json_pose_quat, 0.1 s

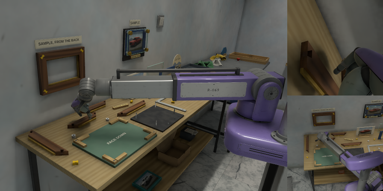R 796 142 37, -14 -43 -89, 98 -20 -6, 27, tips 15 16 122, 15 79 123, 7 36 87, -9 31 78, -19 32 70. Base. Camera 196 1037 578, 30 -88 -37, -94 -35 6
{"arm": {"position": [0.796, 0.142, 0.037], "rotation": [0.124, 0.749, 0.619, -0.199], "gripper": 0.027, "thumb": [0.015, 0.016, 0.122], "index": [0.015, 0.079, 0.123], "middle": [0.007, 0.036, 0.087], "ring": [-0.009, 0.031, 0.078], "little": [-0.019, 0.032, 0.070]}, "base": [0.000, 0.000, 0.000]}

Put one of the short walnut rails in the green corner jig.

{"arm": {"position": [0.796, 0.142, 0.033], "index": [0.014, 0.079, 0.123], "little": [-0.018, 0.032, 0.071]}}
